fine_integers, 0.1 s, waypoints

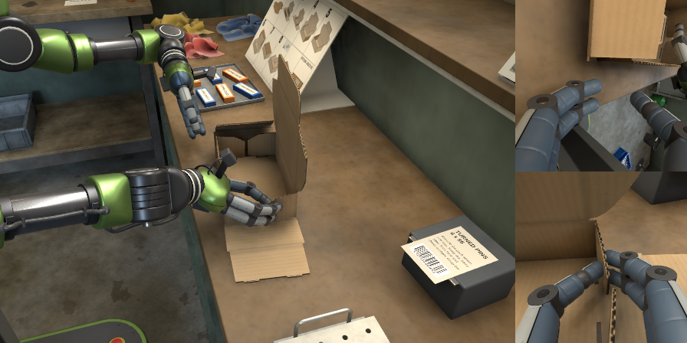R 533 -100 37, 88 -19 -43, -17 -98 7, 0, tips 0 -5 144, 12 10 147, -12 10 147. L 449 167 61, 13 -64 -75, -13 -77 63, 31, tips 0 40 147, 12 -8 147, -12 -9 147. Base. Camera 343 -656 554, 23 77 -60, 96 -29 0
53306,-10050,3709,25290,-1631,15802,0,0,-456,14382,1151,1001,14739,-1152,1014,14717,44877,16705,6105,24349,-968,2151,3144,0,4033,14664,1152,-777,14653,-1151,-866,14698,0,0,0

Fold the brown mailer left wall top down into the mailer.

53371,-9919,3600,25028,-1530,15886,21,0,459,13962,1152,-125,14284,-1151,-145,14208,50601,20363,6357,25388,728,1395,3189,0,4026,14697,1151,-837,14615,-1151,-833,14685,-3,37,4
